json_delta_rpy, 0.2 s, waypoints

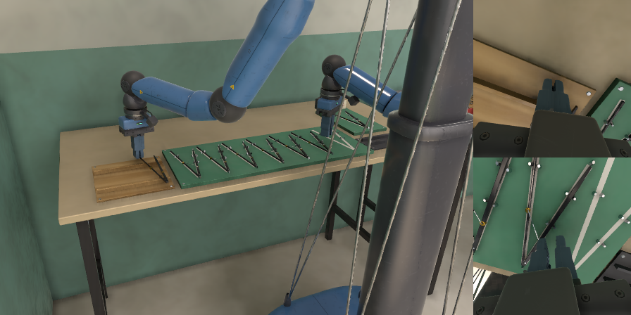R 362 -80 44, 0 0 -100, 54 -84 0, 13. L 471 541 21, 0 5 -100, 22 -97 -4, 3. Base. Camera -701 674 547, 84 -33 -43, -37 -93 0

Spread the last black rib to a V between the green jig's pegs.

{"right": {"position": {"x": -2.9, "y": -22.9, "z": -0.3}, "rotation": {"roll": 0.0, "pitch": 0.0, "yaw": -2.5}}, "left": {"position": {"x": 0.1, "y": -10.9, "z": 11.6}, "rotation": {"roll": 0.2, "pitch": -0.2, "yaw": 0.0}, "grip": 0.00}, "base": {"forward": 0.0, "left": 0.1, "turn_left": 0.0}}
